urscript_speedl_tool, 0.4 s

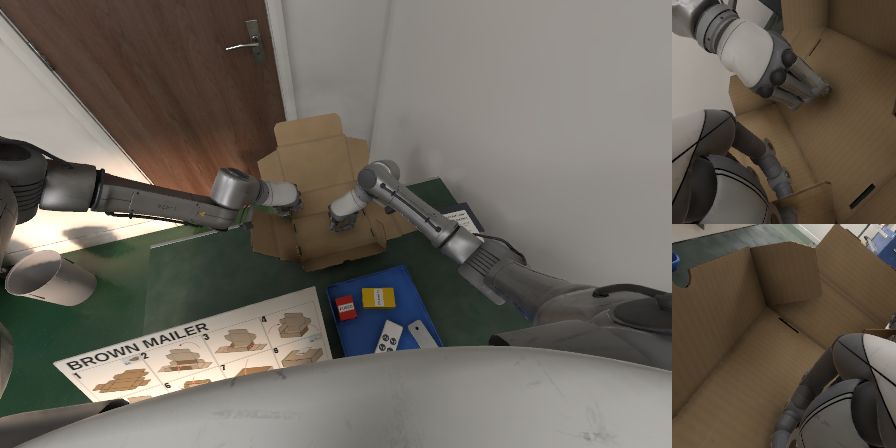R 21 725 442, -3 100 -1, -96 -3 -28, 0, tips 19 44 120, 20 54 121, 7 48 68, -11 47 60. L -145 657 474, -10 94 34, -96 0 -28, 0, tips 19 -45 122, 23 -59 124, 7 -48 69, -11 -46 61. Base. Head -9 57. Camera 728, 0 84 54, 100 0 0

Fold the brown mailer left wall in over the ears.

speedl(in_tool([0.000, 0.000, 0.000, 0.00, 0.00, 0.00]), a=5) # right
rq_move(255) # right
set_thumb([0.000, 0.000, 0.000]) # right
set_index([0.000, 0.000, 0.000]) # right
set_middle([0.000, 0.000, 0.000]) # right
set_ring([0.000, 0.000, 0.000]) # right
speedl(in_tool([0.091, -0.002, 0.007, 0.00, 0.00, 0.00]), a=5) # left
rq_move(254) # left
set_thumb([0.000, 0.000, 0.000]) # left
set_index([0.000, 0.000, 0.000]) # left
set_middle([0.000, -0.003, -0.002]) # left
set_ring([0.000, -0.003, -0.002]) # left
set_base([0.000, 0.000, 0.000])
set_head([0.00, 0.00])
